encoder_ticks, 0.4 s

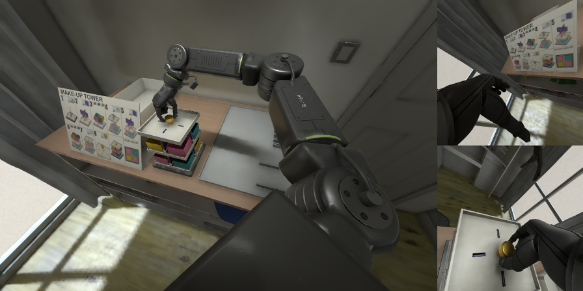R joints 101 42 -100 75 129 -69 -60, 572 -168 241, 0 -1 -100, 7 100 -1, 17, tips 12 19 104, 12 60 106, 6 37 62, -8 34 55, -18 33 50. L joints -24 127 29 118 89 -50 57, 504 265 305, 0 0 -100, -100 0 0, 81, tips 13 10 103, 18 -89 104, 3 -90 105, -11 -90 102, -24 -88 86. Torso joints 756. Base. Head -38 49. Camera 116 -47 583, 52 -40 -75, -61 -79 0
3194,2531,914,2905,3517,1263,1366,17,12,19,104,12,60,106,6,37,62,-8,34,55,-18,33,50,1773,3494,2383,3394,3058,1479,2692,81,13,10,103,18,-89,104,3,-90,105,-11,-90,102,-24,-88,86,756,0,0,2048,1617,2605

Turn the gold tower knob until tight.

3356,2599,729,3191,3105,1529,2275,0,15,36,99,16,39,99,6,37,59,-8,34,52,-18,33,48,1773,3494,2383,3394,3058,1479,2692,81,13,10,103,18,-89,104,3,-90,105,-11,-90,102,-24,-88,86,756,0,0,2048,1618,2604
